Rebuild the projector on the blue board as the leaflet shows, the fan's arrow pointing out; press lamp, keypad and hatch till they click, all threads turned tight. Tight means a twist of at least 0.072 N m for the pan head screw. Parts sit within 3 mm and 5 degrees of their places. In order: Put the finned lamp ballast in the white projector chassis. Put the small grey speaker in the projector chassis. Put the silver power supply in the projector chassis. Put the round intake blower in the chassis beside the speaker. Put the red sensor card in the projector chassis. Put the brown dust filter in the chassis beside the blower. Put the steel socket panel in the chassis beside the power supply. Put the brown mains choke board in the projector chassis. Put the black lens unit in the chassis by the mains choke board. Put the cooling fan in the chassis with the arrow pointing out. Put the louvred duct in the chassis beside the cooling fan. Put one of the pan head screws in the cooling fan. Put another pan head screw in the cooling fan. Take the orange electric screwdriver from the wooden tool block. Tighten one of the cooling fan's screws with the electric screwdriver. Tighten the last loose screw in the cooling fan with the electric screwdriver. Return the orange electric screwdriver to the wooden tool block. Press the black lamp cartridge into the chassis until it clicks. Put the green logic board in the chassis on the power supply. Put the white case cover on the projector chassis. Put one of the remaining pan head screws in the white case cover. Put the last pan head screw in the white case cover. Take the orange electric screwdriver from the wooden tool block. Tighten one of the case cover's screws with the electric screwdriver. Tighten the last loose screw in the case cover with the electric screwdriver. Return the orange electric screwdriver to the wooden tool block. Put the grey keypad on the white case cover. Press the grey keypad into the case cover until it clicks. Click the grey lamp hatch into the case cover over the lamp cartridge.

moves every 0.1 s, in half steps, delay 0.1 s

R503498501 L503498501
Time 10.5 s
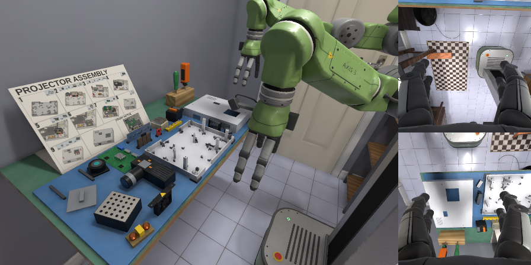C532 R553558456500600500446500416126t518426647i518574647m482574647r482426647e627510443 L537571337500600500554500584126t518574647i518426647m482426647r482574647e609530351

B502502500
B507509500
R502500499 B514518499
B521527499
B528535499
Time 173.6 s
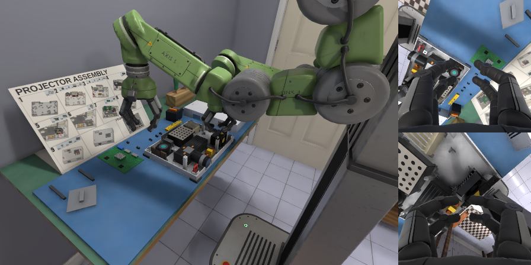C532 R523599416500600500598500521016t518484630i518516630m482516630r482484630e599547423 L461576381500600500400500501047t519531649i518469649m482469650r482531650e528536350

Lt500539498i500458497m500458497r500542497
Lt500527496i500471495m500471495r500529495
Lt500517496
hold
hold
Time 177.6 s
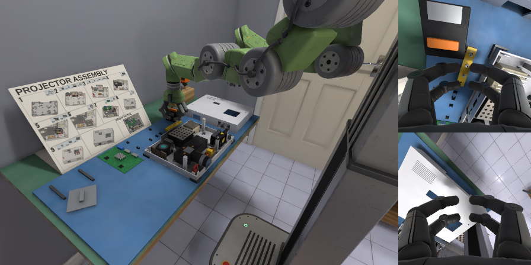C532 R554587515500600500598500522016t518484630i518516630m482516630r482484630e591535447 L476612457500600500595500470014t518515631i518485631m482485630r482515630e516530393

L501502497
hold
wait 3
R501496497 L501498494
hold
hold
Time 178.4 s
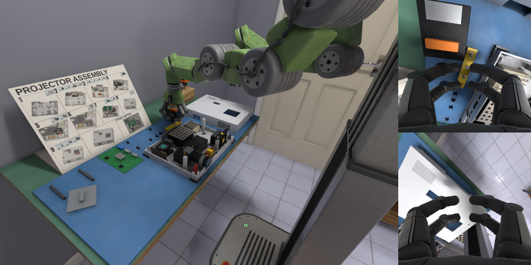C532 R555587515500600500598500522016t518484630i518516630m482516630r482484630e591535447 L476613457500600500595500469014t518515631i518485631m482485630r482515630e516530393

hold
L501500497
L501504497
L499510496
L499516496
L501518497
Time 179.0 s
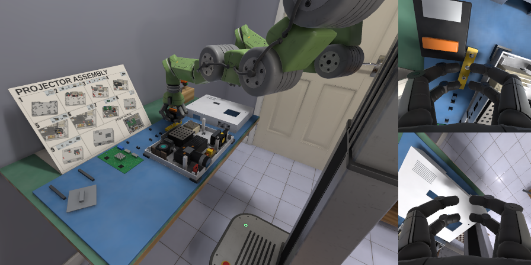C532 R555587515500600500598500522016t518484630i518516630m482516630r482484630e591535447 L476615457500600500595500469014t518515631i518485631m482485630r482515630e516531393

L501518497
L501514497
L501512497
L502508496
L501502497
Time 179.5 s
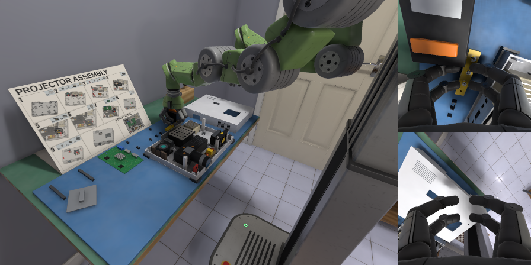C532 R555587515500600500598500522016t518484630i518516630m482516630r482484630e591535447 L476619457500600500595500469014t518515631i518485631m482485630r482515630e515532394

hold
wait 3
L502496496
L501492494
L501492494
L501492494
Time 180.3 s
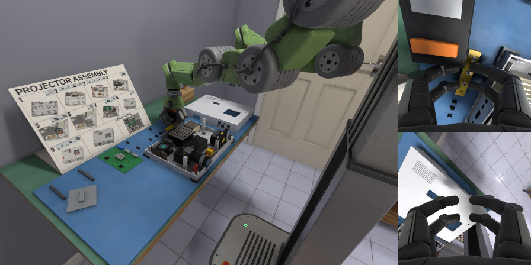C532 R555587515500600500598500522016t518484630i518516630m482516630r482484630e591535447 L476619457500600500595500469014t518515631i518485631m482485630r482515630e516532394

L502494496
hold
hold
Lt500494500i500505500m500505500r500495500
hold
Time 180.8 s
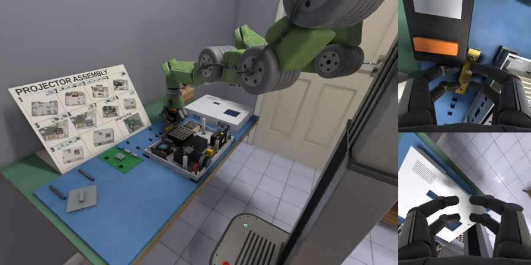C532 R555587515500600500598500522016t518484630i518516630m482516630r482484630e591535447 L476618457500600500595500469012t518514631i518486631m482486631r482514631e516531394

Lt500495500i500505500m500505500r500495500
Lt500497500i500505500m500505500r500495500
L501498497t500497500i500505500m500505500r500495500
Lt500497500i500505500m500500499r500500499
Li500501500m500502499r500498499
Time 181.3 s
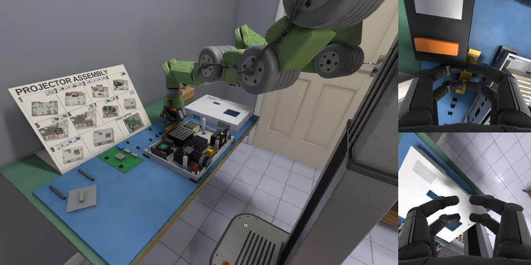C532 R555587515500600500598500522016t518484630i518516630m482516630r482484630e591535447 L476618457500600500595500469000t518507631i518493631m482490632r482510632e516531394

Lt500500499i500502498m500504498r500496498
hold
hold
Li500501499
hold
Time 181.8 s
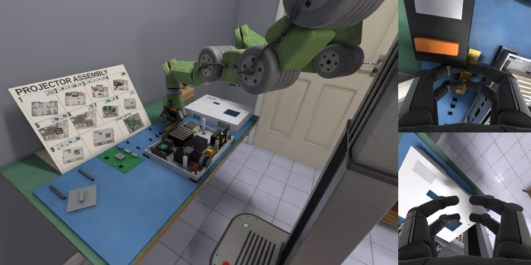C532 R555587515500600500598500522016t518484630i518516630m482516630r482484630e591535447 L476618457500600500595500469000t518508630i518494630m482490632r482510632e516531394

hold
L501496494
L501492494
L501488497
L502484499
L502480496
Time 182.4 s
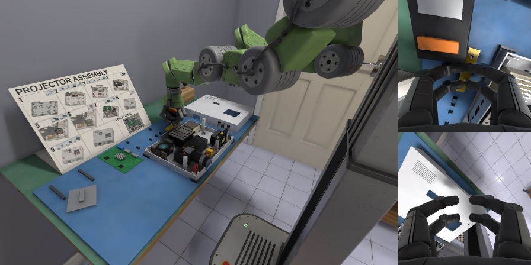C532 R555587515500600500598500522016t518484630i518516630m482516630r482484630e591535447 L475616457500600500595500469000t518508630i518494630m482490632r482510632e516531394

L502478496
L501482497
L501488497
hold
hold
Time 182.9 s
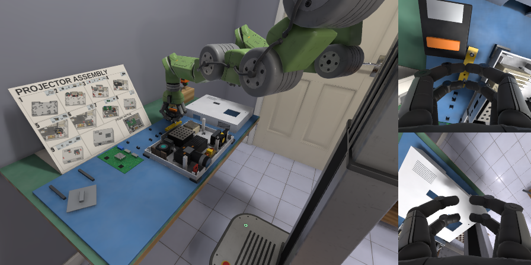C532 R555587515500600500598500522016t518484630i518516630m482516630r482484630e591535447 L476612457500600500595500469000t518508630i518494630m482490632r482510632e516530393

hold
L504486495
L510476493
Re498498504 L531468485e523518480
Re498506504 L554464477e539522468
L575470468e549522458
